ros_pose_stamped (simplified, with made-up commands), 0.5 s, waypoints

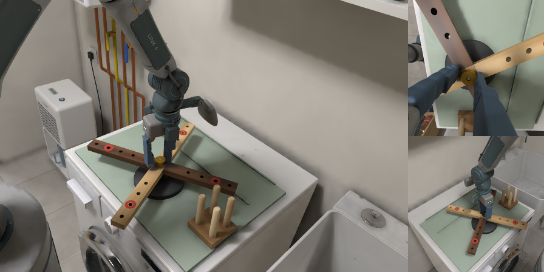R 508 -76 92, 0 0 -100, 92 -40 0, 37. Camera -26 -540 716, 67 43 -60, 60 -79 10
pose: {position: {x: 0.5079, y: -0.0757, z: 0.0919}, orientation: {x: 0.836, y: 0.548, z: 0.001, w: 0.000}}
gripper: {position: 0.0370}

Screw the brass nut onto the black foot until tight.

pose: {position: {x: 0.5075, y: -0.0751, z: 0.0917}, orientation: {x: 0.837, y: 0.547, z: 0.001, w: 0.000}}
gripper: {position: 0.0000}
